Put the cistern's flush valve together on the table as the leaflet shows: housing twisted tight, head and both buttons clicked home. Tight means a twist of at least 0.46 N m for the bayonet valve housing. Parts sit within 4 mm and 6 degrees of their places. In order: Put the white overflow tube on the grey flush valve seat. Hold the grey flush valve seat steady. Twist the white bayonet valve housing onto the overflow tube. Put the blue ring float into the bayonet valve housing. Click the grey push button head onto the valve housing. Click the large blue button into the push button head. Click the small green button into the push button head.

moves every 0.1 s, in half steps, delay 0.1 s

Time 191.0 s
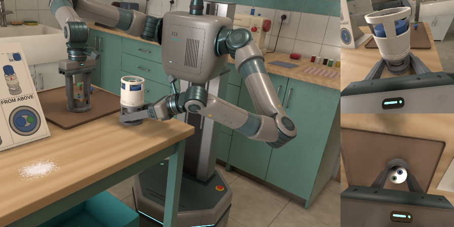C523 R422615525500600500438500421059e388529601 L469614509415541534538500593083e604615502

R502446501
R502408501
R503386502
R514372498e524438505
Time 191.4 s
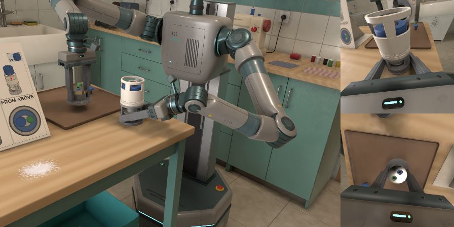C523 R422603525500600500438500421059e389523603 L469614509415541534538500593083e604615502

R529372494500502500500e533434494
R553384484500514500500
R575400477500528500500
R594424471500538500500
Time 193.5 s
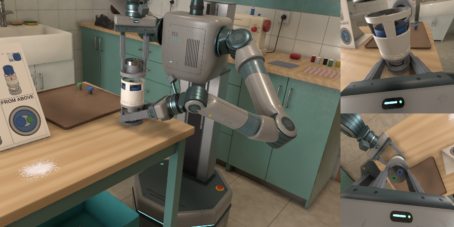C523 R473573507500600500403500477059e427498579 L469614509415541534538500593083e604615502

hold
R499510504
R499524504
R499534504
R498534503
R498530503
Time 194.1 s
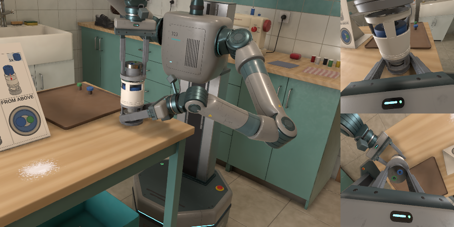C523 R473578507500600500403500477059e426500578 L469614509415541534538500593083e604615502

R498526503
R500520503
hold
R499512502
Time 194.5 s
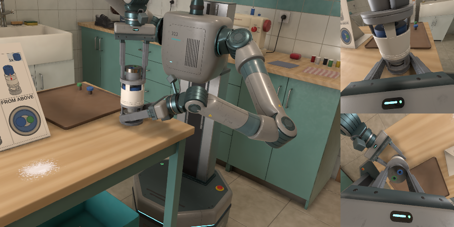C523 R473579507500600500403500477059e426501578 L469614509415541534538500593083e604615502

R499502502
R499494502
R499486502
hold
R499486504
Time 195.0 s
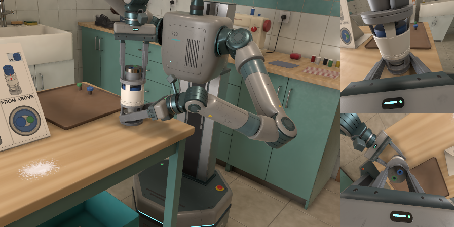C523 R473579507500600500403500477059e426501578 L469614509415541535538500593083e604615502

hold
hold
hold
hold
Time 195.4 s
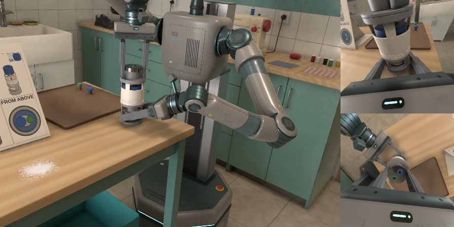C523 R473578507500600500403500477059e426501578 L469613509415541534538500593083e604615502

R500496503
R500502503500500500513
hold
R499502504
hold
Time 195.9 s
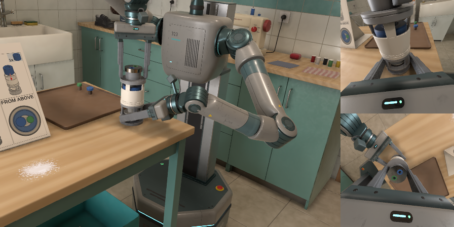C523 R473578507500600500403500477072e426501578 L469614509415541534538500593083e604615502

R499498504
R499476504
R499450504e511480508
R498418506e517466514
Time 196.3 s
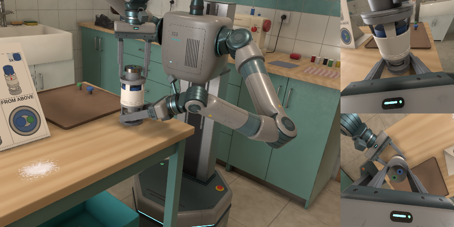C523 R473574507500600500403500477072e426499578 L469614509415541534538500593083e604615502

R497402515500500500476
R487434545
R475484580
R461530603
